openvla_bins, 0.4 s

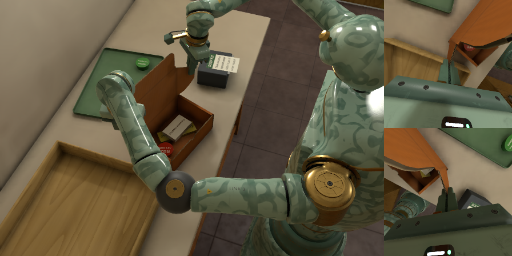R -5 -189 1223, -13 62 78, -45 -74 51, 2. L -184 5 1084, 0 47 88, 98 16 -8, 2. Base. Camera 1071, 0 -58 -82

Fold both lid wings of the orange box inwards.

133 141 121 129 167 190 0 143 129 129 133 84 69 0 128 128 128
